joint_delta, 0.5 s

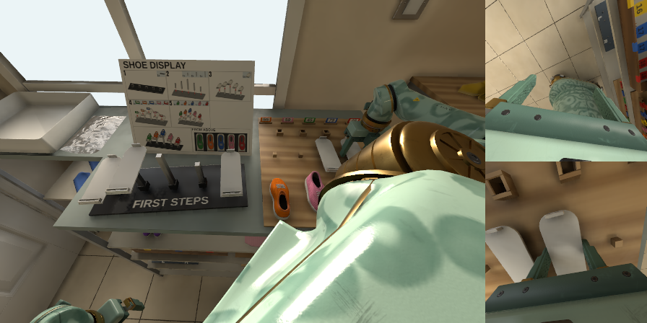R joints 116 136 -109 107 -135 102 -7, 134 -637 844, 1 -1 -100, -78 -62 0, 57. L joints 7 -3 -11 106 42 -129 56, 376 166 660, 0 0 -100, 0 -100 0, 110. Torso joints 267. Base. Head -50 49. Camera 146 -60 1298, 42 -50 -76, -76 -65 0

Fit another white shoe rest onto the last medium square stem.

R458488573581511562542490 L500500500499500501500500 B500500500
